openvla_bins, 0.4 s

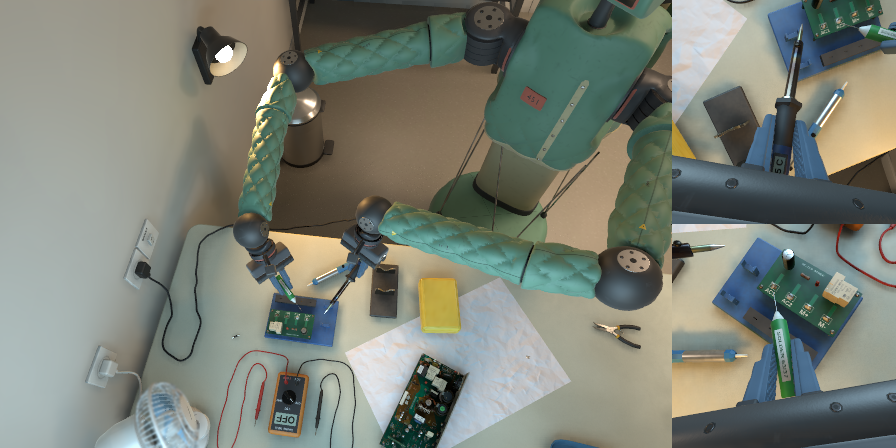R -140 173 1243, 33 75 57, -79 55 -27, 16. L 54 119 1192, -17 67 72, -75 -56 35, 20. Base. Camera 1257, -3 -46 -89

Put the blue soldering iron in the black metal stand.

153 141 122 116 152 164 0 153 128 137 98 95 94 0 128 128 128
